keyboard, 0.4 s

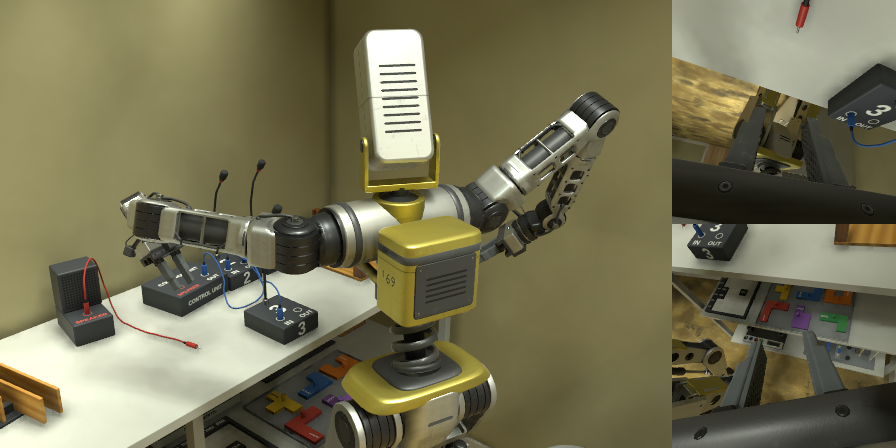R 357 703 1619, -76 62 21, 27 0 96, 35. L -366 712 1494, 53 79 -32, 51 0 86, 35. Base. Camera 1688, 0 35 94, 100 0 0

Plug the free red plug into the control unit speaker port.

R> a1 L> a1 s1 B 0 0 0.2
